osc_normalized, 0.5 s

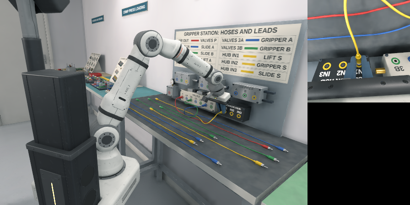R 509 -450 70, 40 -28 -88, 58 82 0, 11. Base. Camera -528 -422 408, 90 32 -30, 34 -94 2

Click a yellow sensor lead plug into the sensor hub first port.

[0.003, -0.004, 0.000, 0.000, 0.000, 0.000, 1.00, 0.000, 0.000, 0.000]
